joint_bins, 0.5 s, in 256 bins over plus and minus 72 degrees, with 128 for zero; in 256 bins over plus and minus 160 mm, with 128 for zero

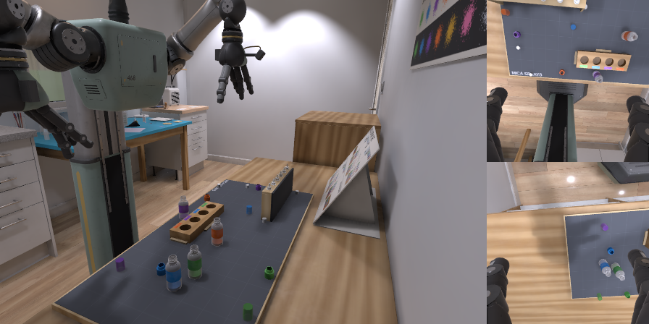R joints 14 122 -22 120 -69 24 24, 339 -526 299, 0 0 -100, 0 100 0, 126, tips 0 -76 145, 23 103 129, 0 74 147, -23 103 129. L joints 130 6 -109 94 -73 39 -93, 485 -22 386, 0 0 -100, 0 -100 0, 126, tips 0 76 145, 23 -101 130, 0 -74 147, -23 -101 130. Torso joints 794. Base. Camera 846 -796 440, -37 88 -29, 92 39 2

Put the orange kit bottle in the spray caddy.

128 128 128 129 128 128 129 255 128 128 128 128 128 128 128 128 128 128 128 128 128 129 128 129 128 128 128 255 128 128 128 128 128 128 128 128 128 128 128 128 128 143 35 128
